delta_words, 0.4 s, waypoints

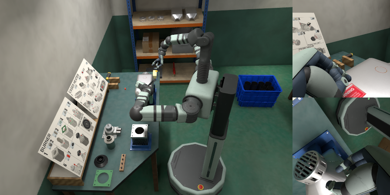R -10 1067 1533, -86 43 -30, 52 72 -46, 11, tips 13 22 105, 13 56 105, 6 36 63, -8 34 56. L -106 1048 1286, 16 61 78, 90 23 -37, 0, tips 18 -37 68, 15 -38 104, 5 -37 62, -8 -34 55. Base. Camera 2060, -5 68 73, 100 7 0

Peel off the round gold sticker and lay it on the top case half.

R right 39 down 67 away 78 tipaway 12 ccw 3 tipleft 14 close 1t500500500i500500500m500500499r500500500 L left 54 up 35 away 28 cw 9t500500500i500498501m500500500r500500500 B500500500
